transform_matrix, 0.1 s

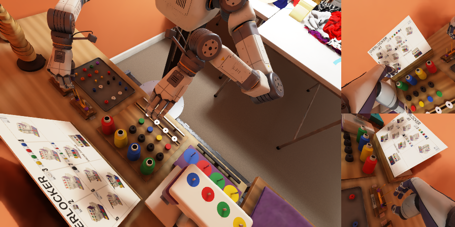R 626 -68 919, 0 0 -100, 77 64 0, 23, tips 14 28 125, 24 66 126, 6 65 125, -10 41 63, -21 39 56. L 501 291 1073, 0 0 -100, -100 0 0, 96, tips 15 12 123, 21 -106 124, 4 -106 125, -13 -107 122, -28 -104 102. Base. Camera 790 448 1550, -50 -19 -85, -65 73 22
right matrix: -0.636 0.771 0.002 0.626 0.771 0.636 -0.003 -0.068 -0.004 -0.001 -1.000 0.919; gripper: 0.023; thumb: 0.014 0.028 0.125; index: 0.024 0.066 0.126; middle: 0.006 0.065 0.125; ring: -0.010 0.041 0.063; little: -0.021 0.039 0.056
left matrix: 0.001 -1.000 -0.001 0.501 -1.000 -0.001 0.000 0.291 0.000 0.001 -1.000 1.073; gripper: 0.096; thumb: 0.015 0.012 0.123; index: 0.021 -0.106 0.124; middle: 0.004 -0.106 0.125; ring: -0.013 -0.107 0.122; little: -0.028 -0.104 0.102
base: 0.000 0.000 0.000

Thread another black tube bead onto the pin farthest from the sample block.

right matrix: -0.637 0.771 -0.002 0.587 0.771 0.637 -0.004 -0.068 -0.001 -0.004 -1.000 0.938; gripper: 0.022; thumb: 0.015 0.028 0.125; index: 0.023 0.065 0.126; middle: 0.006 0.066 0.124; ring: -0.010 0.041 0.064; little: -0.021 0.039 0.058
left matrix: 0.001 -1.000 -0.001 0.500 -1.000 -0.001 0.000 0.290 0.000 0.001 -1.000 1.074
